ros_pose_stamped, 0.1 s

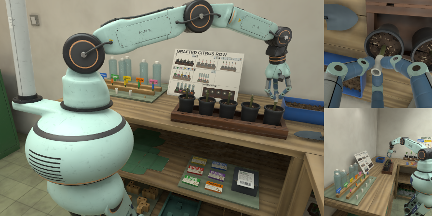R 437 -616 158, 14 -20 -97, 41 90 -12, 13, tips 0 -14 147, 12 6 146, -14 7 146. Base. Camera -594 -481 474, 86 33 -39, 36 -93 2
pose: {position: {x: 0.4367, y: -0.6159, z: 0.1580}, orientation: {x: 0.205, y: 0.971, z: -0.083, w: 0.091}}
gripper: {position: 0.0129}
thumb: {thumb_x: 0.0000, thumb_y: -0.0141, thumb_z: 0.1467}
index: {index_x: 0.0121, index_y: 0.0062, index_z: 0.1456}
middle: {middle_x: -0.0140, middle_y: 0.0069, middle_z: 0.1463}
base: {forward: 0.0000, left: 0.0000, turn_left: 0.000}

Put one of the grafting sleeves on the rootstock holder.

pose: {position: {x: 0.4370, y: -0.6159, z: 0.1579}, orientation: {x: 0.205, y: 0.971, z: -0.083, w: 0.091}}
gripper: {position: 0.0176}
thumb: {thumb_x: 0.0000, thumb_y: -0.0165, thumb_z: 0.1460}
index: {index_x: 0.0145, index_y: 0.0073, index_z: 0.1455}
middle: {middle_x: -0.0152, middle_y: 0.0077, middle_z: 0.1459}
base: {forward: 0.0001, left: -0.0001, turn_left: 0.000}
